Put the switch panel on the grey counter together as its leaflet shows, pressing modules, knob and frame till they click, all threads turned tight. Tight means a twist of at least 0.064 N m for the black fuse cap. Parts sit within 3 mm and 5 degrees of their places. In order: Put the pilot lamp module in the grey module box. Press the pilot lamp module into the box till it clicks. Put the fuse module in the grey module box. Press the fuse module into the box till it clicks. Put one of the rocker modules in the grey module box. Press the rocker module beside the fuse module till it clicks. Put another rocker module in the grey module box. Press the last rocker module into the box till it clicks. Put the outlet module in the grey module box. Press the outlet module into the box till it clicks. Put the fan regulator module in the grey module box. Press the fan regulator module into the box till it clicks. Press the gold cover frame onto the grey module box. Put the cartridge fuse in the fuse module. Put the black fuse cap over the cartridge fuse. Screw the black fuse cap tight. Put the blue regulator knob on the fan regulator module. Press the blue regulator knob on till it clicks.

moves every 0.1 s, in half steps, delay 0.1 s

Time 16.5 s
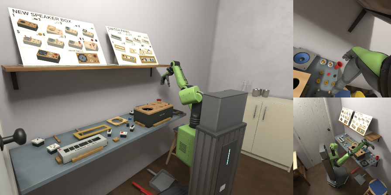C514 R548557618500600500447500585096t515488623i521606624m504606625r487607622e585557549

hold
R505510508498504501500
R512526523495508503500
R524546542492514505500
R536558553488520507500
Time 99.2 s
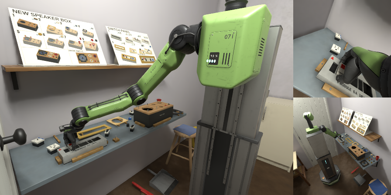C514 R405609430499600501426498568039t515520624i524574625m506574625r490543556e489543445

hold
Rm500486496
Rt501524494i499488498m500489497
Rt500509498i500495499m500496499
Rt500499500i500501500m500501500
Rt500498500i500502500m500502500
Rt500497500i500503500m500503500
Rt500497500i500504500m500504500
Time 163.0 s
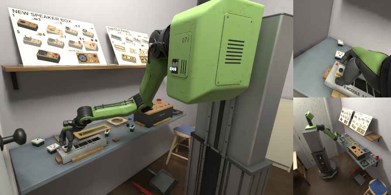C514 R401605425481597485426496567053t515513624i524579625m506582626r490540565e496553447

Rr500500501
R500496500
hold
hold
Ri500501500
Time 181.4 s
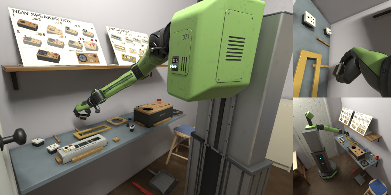C514 R398591491481580557402488485039t515520624i524574625m506575625r490543556e493516476

R506504481492532506500
R509506478490532505500
R510506474490532505500
R513506471489530503500
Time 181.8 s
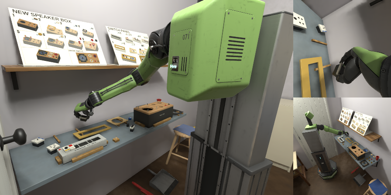C514 R400593486493584554402483513039t515520624i524574625m506575625r490543556e493525472

R514506467489530503500
R517506464489532501500
R518508459489532501500
R519508455487530499500
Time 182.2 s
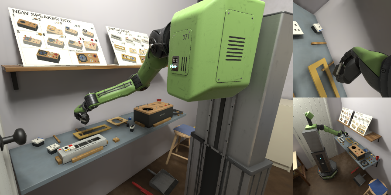C514 R404594478503588547409484537039t515520624i524574625m506575625r490543556e492532466

R519508449486530501500
R521508444486532498500
R524506441486532498500
R524504435486530498500
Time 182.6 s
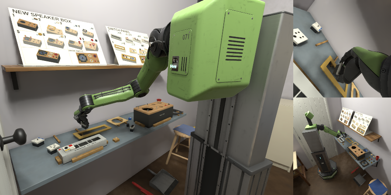C514 R409596466514592536420489559039t515520624i524574625m506575625r490543556e491540459

R525504431486528495500
R524502435487526494500
R518500447488520495500
R511500467494512497500
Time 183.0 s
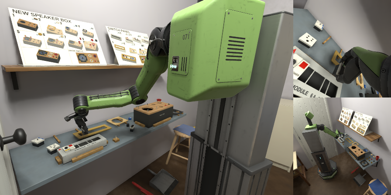C514 R414597452522595523433498575039t515520624i524574625m506575625r490543556e489546451

hold
R500500497499500499500
hold
hold
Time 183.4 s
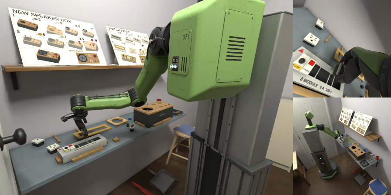C514 R415597449524595520436500577039t515520624i524574625m506575625r490543556e489547449

B500500507
B500500522
R499500499 B500500536
B500500538
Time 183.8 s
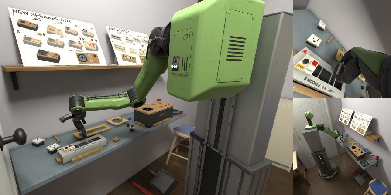C514 R412597443523595521433500574039t515520624i524574625m506575625r490543556e484547445

B500500526
hold
hold
R503500503
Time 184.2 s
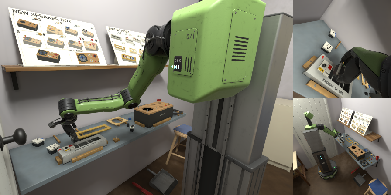C514 R407597434522595522428500569039t515520624i524574625m506575625r490543556e480547442

hold
hold
R503500497
R507502496500498500500
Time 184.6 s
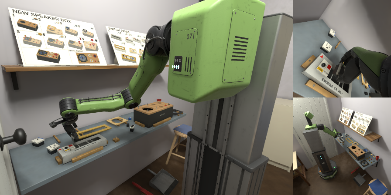C514 R408597434522595522428500570039t515520624i524574625m506575625r490543556e481547443

hold
hold
R501500499
hold
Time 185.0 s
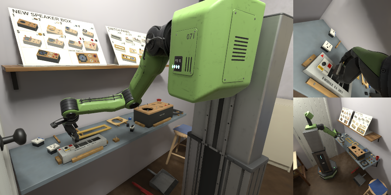C514 R409597434522595522428500569039t515520624i524574625m506575625r490543556e482547443

R500502500
R500510500e500510500
R500524500e501526501
R500534500e501536501
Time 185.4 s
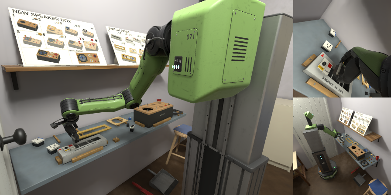C514 R409598434522595522428500569039t515520624i524574625m506575625r490543556e482548443

R499532499e500534500
R499520499e500522500
R501506499
hold
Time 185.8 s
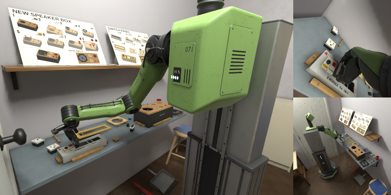C514 R409605434522595522428500569039t515520624i524574625m506575625r490543556e482555443

hold
hold
hold
R500498500500498500500
hold
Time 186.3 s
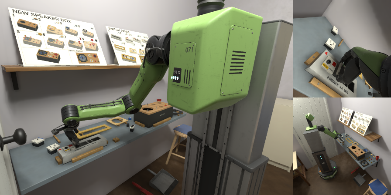C514 R409605434522595522428500569039t515520624i524574625m506575625r490543556e482554443

hold
hold
R500502500
R500510500e501510501
R500518500e501518501
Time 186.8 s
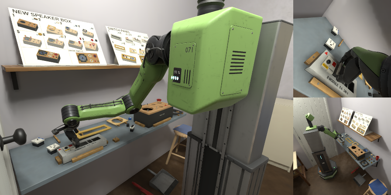C514 R409605434521595523427500568039t515520624i524574625m506575625r490543556e482554443

R500516500e501518501
hold
hold
hold
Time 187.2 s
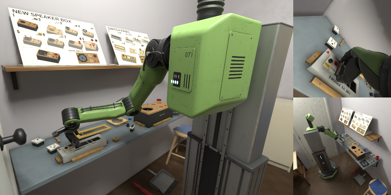C514 R409607434521595523427500568039t515520624i524575625m506575625r490543556e482557443

hold
Rt500514497i500493499m500494498
Rt500499500i500499500m500499500
Rt500499500i500501500m500501500
Rt500498500i500503500m500503500
Rt500497500i500504500m500504500
Rt500495500i500504500m500504500r500499502
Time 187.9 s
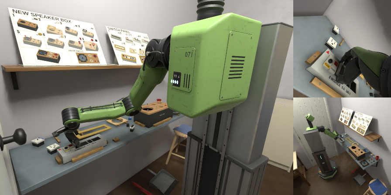C514 R409607434521595523427500568045t515517624i524577625m506577625r490543556e482557443

Rt500496500i500502500m500501500r500499505
Rt500499500r500499505
R500492500501500501500r500499506
R500478500r500499505
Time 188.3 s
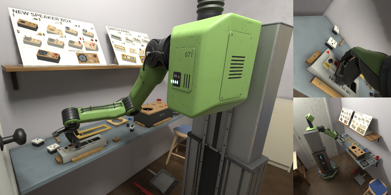C514 R409607434521595523427500568051t515514624i524580625m506579625r490542561e482557443

R500470500504502502500r500499504
R500468497
R500476497503500500500
R500488500
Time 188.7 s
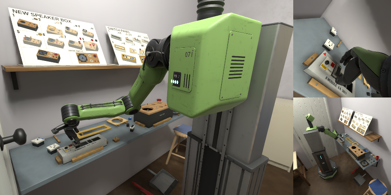C514 R409601434520595525428498569050t515514624i524580625m506579625r490540565e481555445

hold
hold
hold
Rt516506501i501510500m500505501r500500502
Rt542529493i501528496m500520502r500499516
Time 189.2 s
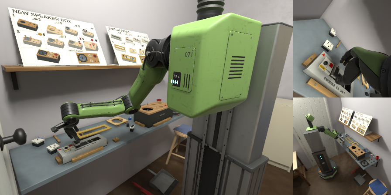C514 R409601434520595525427497569050t516514624i524580625m506579625r490540566e481555445

Rt552551477i502549483m499543497r497525547
Rt534565461i502546477m498559482r494576546
Rt502562456i501528482m498545481r493596515
Rt485540471i500511491m499523485r496576481
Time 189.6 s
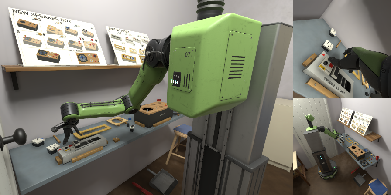C514 R409601434520595525427497569045t574575594i526634607m505636617r485591621e480555445

Rt489515490i500506493m500510491r499526486
Rt496499502i497494506m499498501r500505496
Rt497486511i491464523m499456519r501475515
Rt488472513i491431527m500409504r504432513
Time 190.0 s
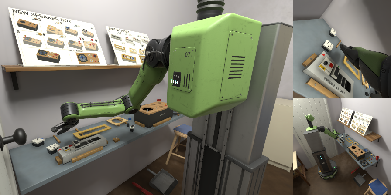C514 R409601434520595525427497569026t561599577i524636605m504645610r483638604e481555445

Rt476461507i496422513m502408465r506409477
Rt468460495i499449501m502448452r506433451
Rt476471492i501473496m502485468r503474455
Rt486485494i500494499
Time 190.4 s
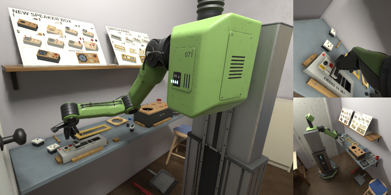C514 R409601434520595525427497569000t531555585i517554626m506545581r490541578e481555445

Rt495497496i500498499m500499496r500500493
Rt498498499i500498500
R501504501t499498500i500498499
R503512503i500496499
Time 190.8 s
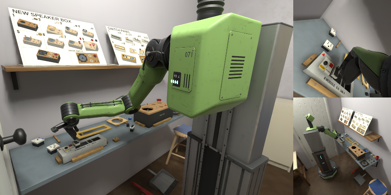C514 R409601434520595525427497569000t522546580i517549625m506544575r490540566e481555445

R504522502499500499500
R503530500496500498500i500499500
R500524500i500501500
R501518501
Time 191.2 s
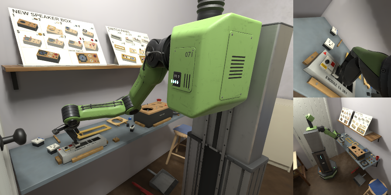C514 R409605435521595524427499569000t521544580i517547624m506544575r490540566e482556444

R503522506i500502501
R504528507i500501501
R504526507499500499500i500503501
Ri499505502
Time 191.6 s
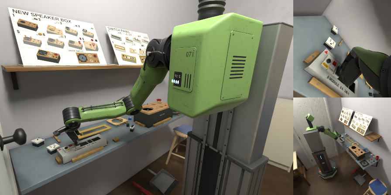C514 R409607435520595523427499569000t521544580i518544623m506544575r490540566e482556444

hold
Ri499506502
hold
R503522506
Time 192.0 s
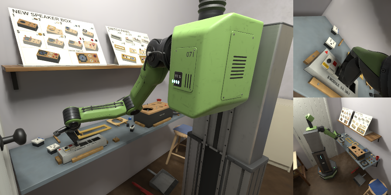C514 R409607435520595523427499568000t521544580i518545623m506544575r490540566e482557444

R500526506i499506502
R500528506
Ri499507502
Ri498509503
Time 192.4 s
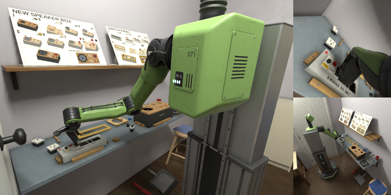C514 R409607435520595523427499568000t521544580i518544623m506544575r490540566e482557444

Ri498509503
R501526504
R501520504i498511503e507498499
R501506504i498512504e507484499
R501486507e506470500
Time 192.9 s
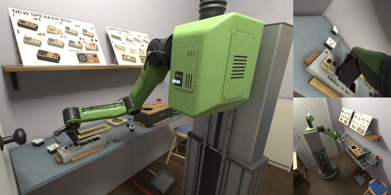C514 R409607435520595523427499568000t521544580i518545624m506544575r490540566e482557444

R500462508i498511503e501458501
R501450504500500500500i500498499e499454501
R503450500i501494498e500454500
R501452499i501493498e500454500
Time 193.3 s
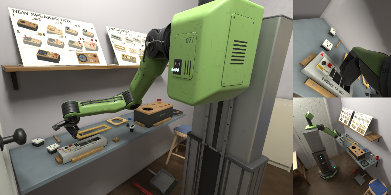C514 R409598436521595523427499569000t521544580i517552625m506544575r490540566e482546444

R500454500e500456500
R499456501e500456500
R501454501i500499500e500456500
R501456499e500456500
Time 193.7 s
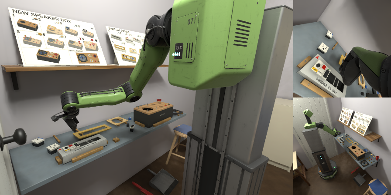C514 R409588436521595523427500569000t521544580i517549625m506544575r490540566e482536444

R500466500e503458497
R500482500e503472497
hold
hold
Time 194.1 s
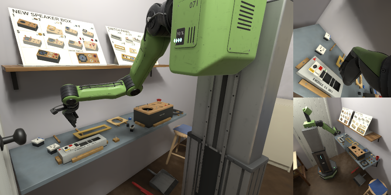C514 R409583436521595523427500569000t521544580i517548625m506544575r490540566e483530444

hold
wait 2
Rt499500508i499508502m500500504
Rt498491529i500527504m499504521
Rt495467542i503545502m499525542
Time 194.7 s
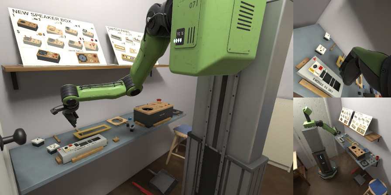C514 R409583436521595523427500569000t520544592i517557627m505543583r490540566e483530444

R500500500t495450532i506546498m500548542
Rt497456513i503532496m501556525
Rt499474500i504519496m501534507
Rm501517500
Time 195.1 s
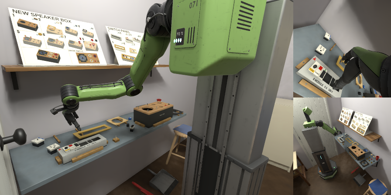C514 R409583436521595523427500569089t516494625i521600626m506597626r490540566e483530444

hold
hold
B500500492
B500500477
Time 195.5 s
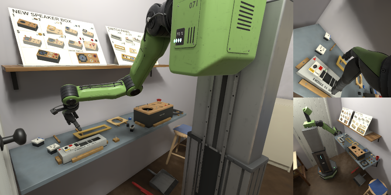C514 R409583436521595523427500569096t516488623i523604625m506606625r490540566e483530444

R501500501 B500500460
B500500446
B500500436
R501500501 B500500432
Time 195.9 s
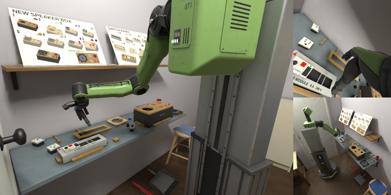C514 R421583458525595519439500579096t516488623i523604625m506606625r490540566e495530454

B500500431
B500500434
B500500441
B500500453
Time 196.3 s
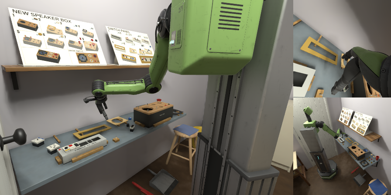C514 R441583481528595514456500590096t516488623i523604625m506606625r490540566e512530463

B500500468
B500500484
R497498497
hold
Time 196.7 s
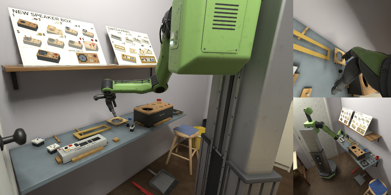C514 R448583488529595512461500592096t516488623i523604625m506606625r490540566e518530465

hold
hold
hold
hold
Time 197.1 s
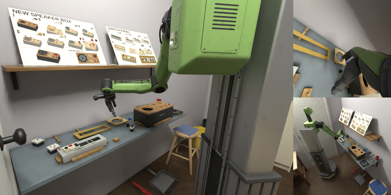C514 R448583488529595512461500592096t516488623i523604625m506606625r490540566e518530465

R500494500
R500488500e500488500
R500488500e501486498
hold
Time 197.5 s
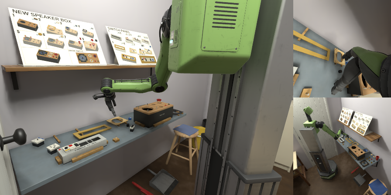C514 R448582488529595512461500592096t516488623i523604625m506606625r490540566e518529465

R501500498
hold
hold
R503510512502492501500t499508501i500496500m500495500
R510520526505484504500t499516501i500488500m500488500
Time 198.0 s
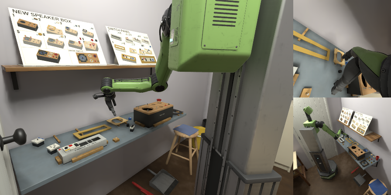C514 R448582489528595513459499591096t515490624i523602625m506605625r490540566e519528466

R518532539506476507500t500515501m500488500
R523538546506470507500t500512500i501493499m500488500
R525538546504468506500t500512500i501491499m500488500
R526536540502468505500t500513500i500488500m500488500
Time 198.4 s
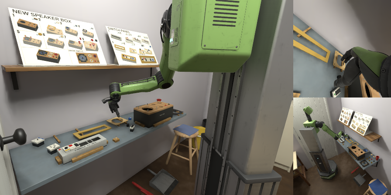C514 R452590498520595522441494581064t515509625i524589625m506588625r490540566e529523471

R527532534502468505500t500512500i500488500m500488500
R529528528500466504500t500504500i500492500
R533526524499466502500t501509498i499494499m500495499r500500499
R533522519497466501500t500501500i500497500m500497500r500501500
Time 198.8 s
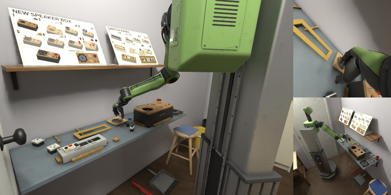C514 R457596504513596526425492566042t515519625i524576625m506576625r490540566e535518476

R536520514495468502500t500507499i500495500m500495500
R537518510494468499500t501521494i499488498m500488497r500500497
R540516505492468499500t500503500i500498500m500498500r500499500
R541514501490468498500t499492502i500503501m500503501
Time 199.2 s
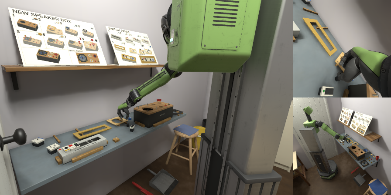C514 R466600507506597525410494543017t516535621i523567624m506567623r490540564e542508482

R545510496488468497500r500500502
R547508493488470497500t500493501
R540506494488476497500
R529502493490482498500
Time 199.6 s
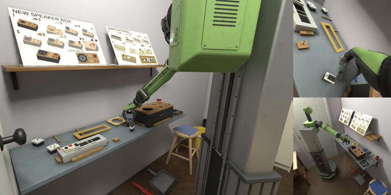C514 R474603506503598518403499525035t515522624i523572626m506572625r490540566e545502485

R517500497496490498500
hold
R501500498500500500500
R501498498
hold
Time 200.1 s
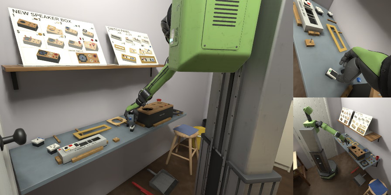C514 R477603506503599516402500518036t515521624i523572626m506572625r490540566e545499486

R500500500
R500510500e501512498
R500526500e500526500
R498542499e501542498
